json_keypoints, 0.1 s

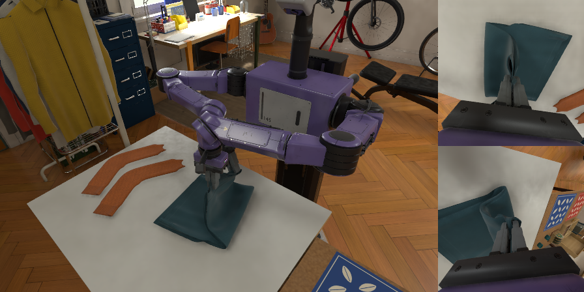R 353 -48 923, 14 53 -84, -24 84 49, 11. L 463 -46 944, 3 2 -100, 24 -97 -2, 8. Base. Camera 904 400 1567, -58 -54 -60, -65 76 -5
{"right": {"points": [335.8, -111.4, 1023.4, 356.5, -60.6, 915.6, 349.2, -35.0, 930.6]}, "left": {"points": [460.4, -48.6, 1063.6, 466.7, -59.3, 943.4, 460.1, -32.3, 943.9]}, "base": [0.0, 0.0, 0.000]}

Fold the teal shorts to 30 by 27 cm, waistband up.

{"right": {"points": [330.3, -85.2, 1046.2, 350.0, -30.7, 940.3, 344.1, -9.3, 953.4]}, "left": {"points": [454.7, -16.3, 1091.5, 459.7, -28.5, 971.5, 453.6, -2.8, 971.5]}}
